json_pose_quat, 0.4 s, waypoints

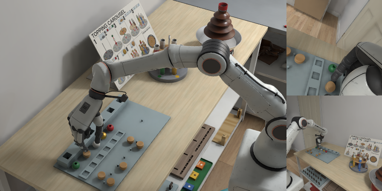R 725 230 76, -8 2 -100, 38 93 -2, 20, tips 22 37 177, 22 96 178, 9 62 105, -14 57 94, -31 56 84. Base. Camera 114 1178 1290, 29 -70 -66, -92 -39 0
{"arm": {"position": [0.725, 0.230, 0.076], "rotation": [0.043, -0.193, -0.980, 0.000], "gripper": 0.020, "thumb": [0.022, 0.037, 0.177], "index": [0.022, 0.096, 0.178], "middle": [0.009, 0.062, 0.105], "ring": [-0.014, 0.057, 0.094], "little": [-0.031, 0.056, 0.084]}, "base": [0.000, 0.000, 0.000]}

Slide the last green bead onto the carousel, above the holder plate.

{"arm": {"position": [0.754, 0.305, 0.074], "rotation": [0.046, -0.201, -0.979, -0.006], "thumb": [0.021, 0.037, 0.177], "index": [0.022, 0.095, 0.178], "little": [-0.030, 0.056, 0.084]}}
